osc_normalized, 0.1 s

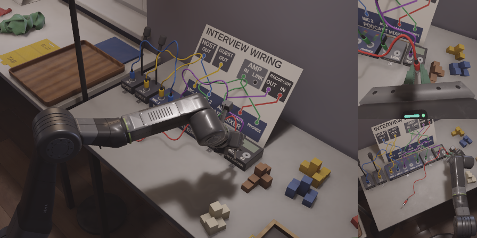R 684 -261 123, 68 3 -73, 29 -93 23, 13. Base. Camera -89 -744 974, 56 52 -65, 70 -71 4

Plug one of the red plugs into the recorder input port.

[0.053, -0.010, -0.007, 0.063, -0.069, -0.069, 0.99, 0.000, 0.000, 0.000]
